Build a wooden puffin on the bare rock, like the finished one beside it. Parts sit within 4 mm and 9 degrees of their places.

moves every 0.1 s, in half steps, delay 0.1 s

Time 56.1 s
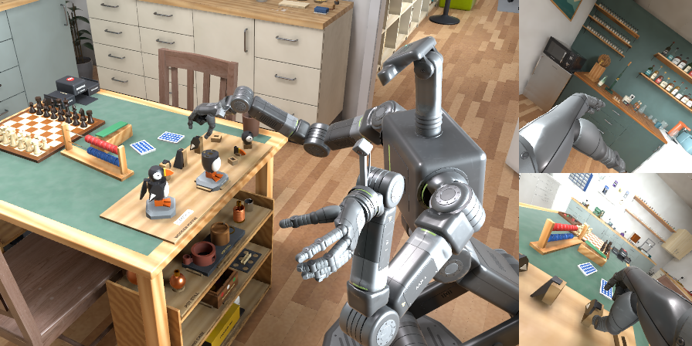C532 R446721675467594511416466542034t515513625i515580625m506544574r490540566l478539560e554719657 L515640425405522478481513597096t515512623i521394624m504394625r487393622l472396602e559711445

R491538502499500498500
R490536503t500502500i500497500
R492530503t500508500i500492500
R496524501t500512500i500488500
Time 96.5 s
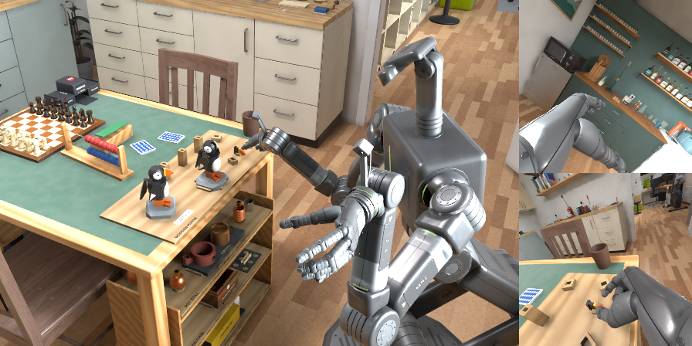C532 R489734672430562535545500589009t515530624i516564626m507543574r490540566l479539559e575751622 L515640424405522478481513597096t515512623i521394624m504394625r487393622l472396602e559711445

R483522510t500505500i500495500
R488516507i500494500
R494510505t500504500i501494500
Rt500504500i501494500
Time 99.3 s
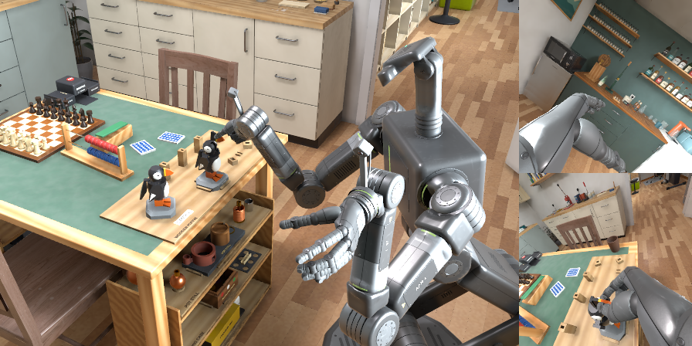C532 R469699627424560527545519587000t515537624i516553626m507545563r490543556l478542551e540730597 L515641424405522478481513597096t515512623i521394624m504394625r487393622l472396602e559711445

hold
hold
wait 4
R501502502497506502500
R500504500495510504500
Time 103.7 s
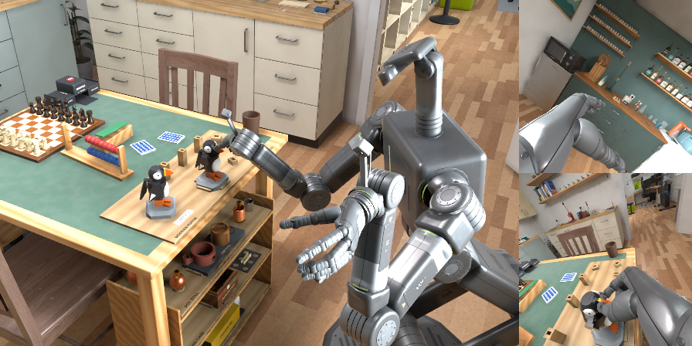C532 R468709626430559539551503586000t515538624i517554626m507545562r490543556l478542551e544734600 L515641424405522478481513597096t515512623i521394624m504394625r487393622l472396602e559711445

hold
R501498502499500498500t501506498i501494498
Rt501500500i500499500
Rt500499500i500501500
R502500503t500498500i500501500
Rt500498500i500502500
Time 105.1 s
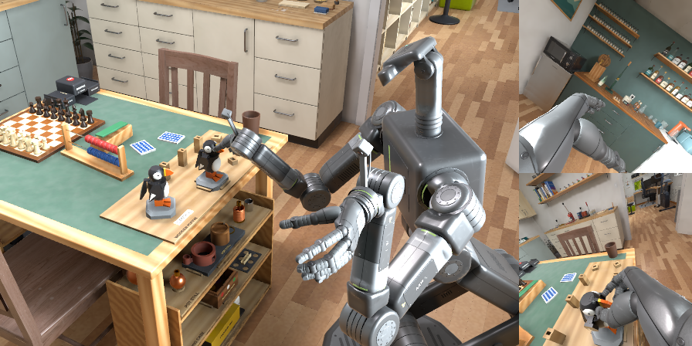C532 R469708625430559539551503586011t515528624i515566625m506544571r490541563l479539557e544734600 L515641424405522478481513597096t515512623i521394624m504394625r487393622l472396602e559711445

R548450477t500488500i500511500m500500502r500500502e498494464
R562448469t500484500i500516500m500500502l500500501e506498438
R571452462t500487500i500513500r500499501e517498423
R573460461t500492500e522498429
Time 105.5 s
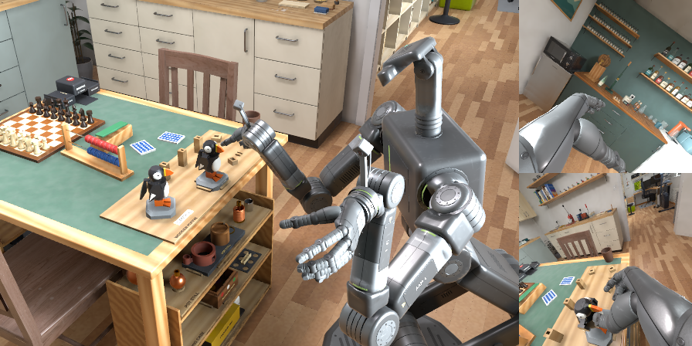C532 R479699620429559539550503586032t515515625i515579625m506544573r490541565l479539559e544733593 L515641424405522478481513597096t515512623i521394624m504394625r487393622l472396602e559711445

R567466466r500499501e521496437
R554476475e517496453
R537482483e512496466
R523488491
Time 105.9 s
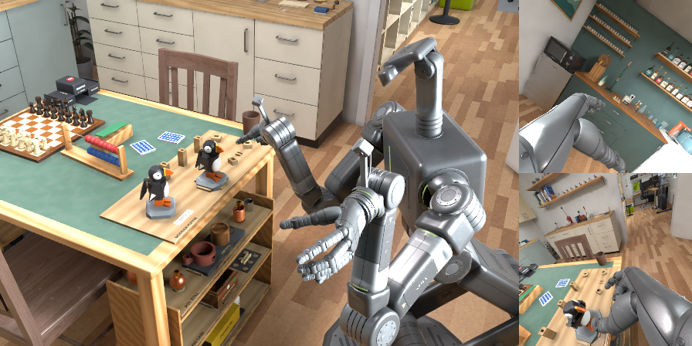C532 R492692613429559539550503586039t515509625i515584625m506544574r490540566l479539559e548733580 L516641424405522478481513597096t515512623i521394624m504394625r487393622l472396602e559711445

hold
hold
hold
hold
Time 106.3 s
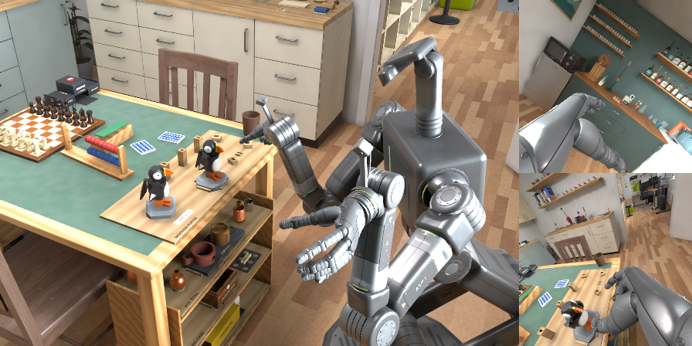C532 R494691612430559539551503586039t515509625i515584625m506544574r490540566l479539559e549733578 L515641424405522478481513597096t515512623i521394624m504394625r487393622l472396602e559711445

hold
hold
hold
hold
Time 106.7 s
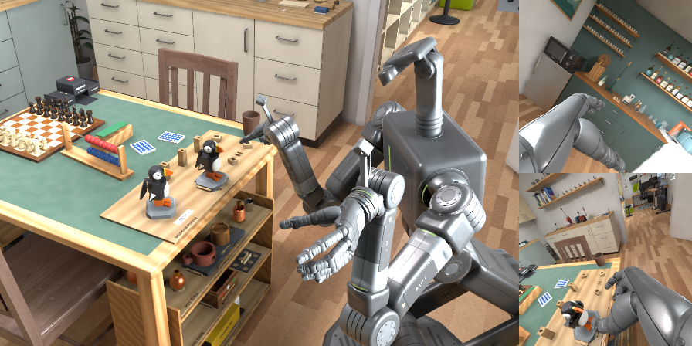C532 R494691612430559539551503586039t515509625i515584625m506544574r490540566l479539559e549733578 L515641424405522478481513597096t515512623i521394624m504394625r487393622l472396602e559711445

hold
hold
hold
hold
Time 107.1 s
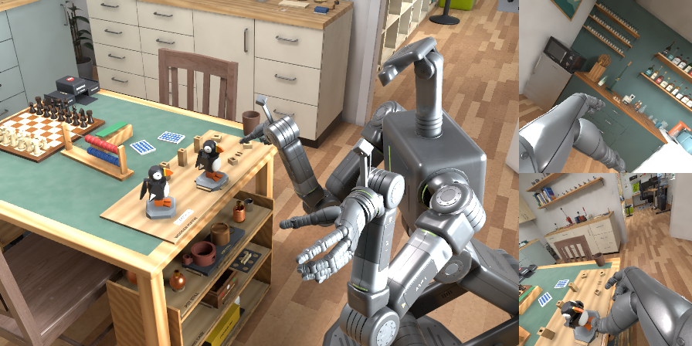C532 R494691612430559539551503586039t515509625i515584625m506544574r490540566l479539559e549733578 L515641424405522478481513597096t515512623i521394624m504394625r487393622l472396602e559711445

done
